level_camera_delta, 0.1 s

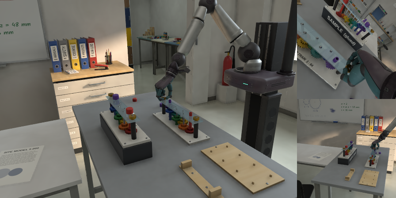R 71 441 1200, 0 100 0, -82 1 -57, 3, tips 21 35 104, 18 62 106, 7 44 68, -10 40 61, -21 40 55. Base. Camera 532, -1 34 94, 100 4 0

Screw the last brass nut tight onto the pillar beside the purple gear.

R497498504500501500497t499522486i505476484m500500497r500500498l500499499 B500500500
